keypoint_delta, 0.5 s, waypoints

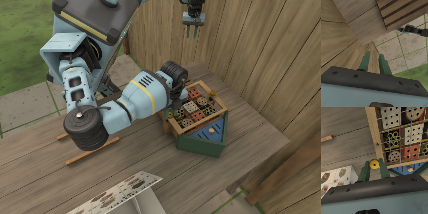R 54 664 507, 0 100 -1, 86 1 50, 25. L 187 650 1048, 1 100 0, -99 1 14, 26. Base. Camera 1651, 2 77 63, 100 -2 0

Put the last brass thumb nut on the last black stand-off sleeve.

R495500537513501498487500506 L500500500 B500500500
